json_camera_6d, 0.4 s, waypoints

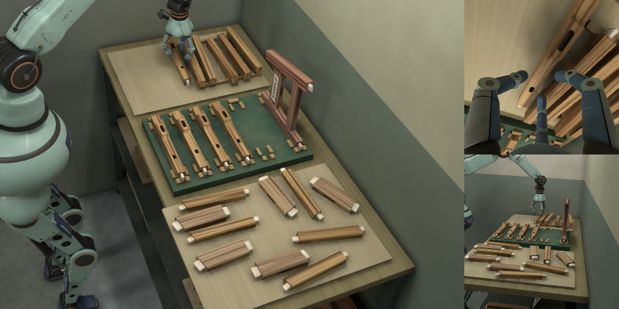R -187 -364 2048, -7 69 72, 94 -21 28, 51, tips 0 -34 146, 28 17 146, -29 17 146. Base. Camera 1315, 7 -69 -72
{"arm": {"position": [-0.187, -0.364, 2.048], "rotation": [-0.344, -0.693, 0.633, 0.937, -0.205, 0.284], "gripper": 0.051, "thumb": [0.000, -0.034, 0.146], "index": [0.028, 0.017, 0.146], "middle": [-0.029, 0.017, 0.146]}, "base": [0.000, 0.000, 0.000]}

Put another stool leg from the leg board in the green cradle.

{"arm": {"position": [-0.189, -0.346, 2.068], "rotation": [-0.344, -0.695, 0.631, 0.936, -0.206, 0.284], "gripper": 0.051, "thumb": [0.000, -0.034, 0.146], "index": [0.028, 0.017, 0.146], "middle": [-0.029, 0.017, 0.146]}, "base": [0.000, 0.000, 0.000]}
